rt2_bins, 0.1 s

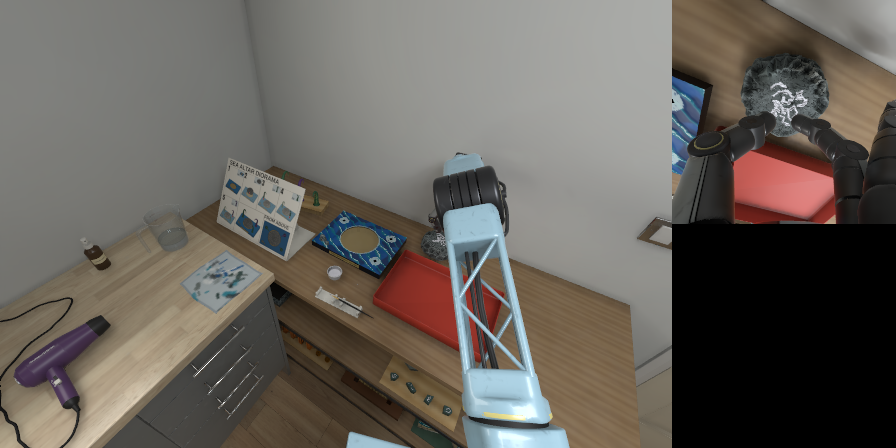R 948 0 113, -1 0 -100, 0 -100 0, 17, tips 0 -22 176, 30 117 163, 0 19 178, -30 125 157. Base. Camera 23 222 895, 73 17 -66, 23 -97 0

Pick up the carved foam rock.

0 128 128 128 128 128 128 226 128 128 128 128 128 128 128 128 128 128 128 128 128 128 128
